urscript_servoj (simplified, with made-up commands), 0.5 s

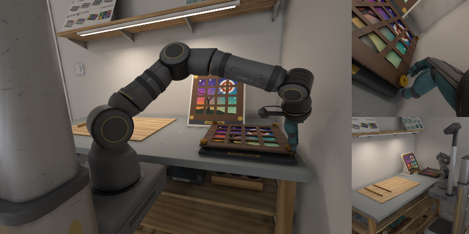R joints 36 48 -56 83 81 66 -103, 300 -477 50, -2 -12 -99, 98 -20 0, 42, tips 10 11 104, 17 65 105, 3 65 105. Torso joints 438. Base. Camera -296 -329 273, 91 36 -22, 35 -93 -6
servoj([0.6211, 0.8427, -0.9794, 1.4555, 1.4210, 1.1536, -1.8010])
rq_move(123)
set_thumb([0.010, 0.011, 0.104])
set_index([0.017, 0.065, 0.105])
set_middle([0.003, 0.065, 0.105])
set_torso([0.438])
set_base([0.000, 0.000, 0.0000])

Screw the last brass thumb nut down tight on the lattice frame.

servoj([0.6843, 0.8636, -0.9528, 1.4029, 1.3950, 1.2621, -1.7247])
rq_move(130)
set_thumb([0.013, 0.014, 0.104])
set_index([0.017, 0.064, 0.105])
set_base([0.000, 0.000, 0.0002])
